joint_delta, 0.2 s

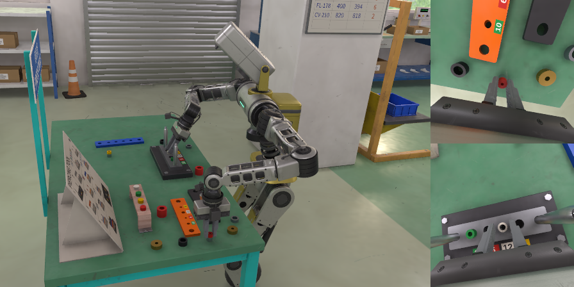R joints 67 42 -82 129 -136 87 75, 409 -104 64, 48 9 -87, 18 -98 0, 31. L joints 101 99 -115 107 -96 77 -71, 303 497 31, 0 0 -100, -98 -18 0, 18. Torso joints 415. Base. Camera 505 1631 861, -16 -90 -40, -99 15 6

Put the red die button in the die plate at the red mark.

R533508534496557514474500 L500500500500500500500482 B500500500
